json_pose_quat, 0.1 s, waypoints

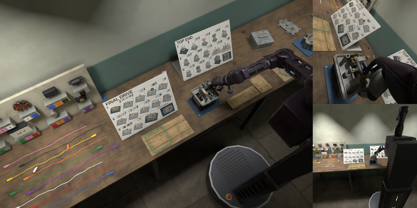R 469 70 178, 0 0 -100, 84 55 0, 10, tips 13 24 90, 15 55 92, 6 37 55, -8 35 48, -19 35 44. Base. Camera -44 699 1407, 44 -20 -88, -49 -87 -5
{"arm": {"position": [0.469, 0.070, 0.178], "rotation": [0.001, -0.476, -0.880, 0.002], "gripper": 0.010, "thumb": [0.013, 0.024, 0.090], "index": [0.015, 0.055, 0.092], "middle": [0.006, 0.037, 0.055], "ring": [-0.008, 0.035, 0.048], "little": [-0.019, 0.035, 0.044]}, "base": [0.000, 0.000, 0.000]}

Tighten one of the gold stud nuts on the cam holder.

{"arm": {"position": [0.470, 0.070, 0.177], "index": [0.015, 0.056, 0.092], "middle": [0.006, 0.036, 0.061], "ring": [-0.008, 0.034, 0.053], "little": [-0.019, 0.034, 0.047]}}
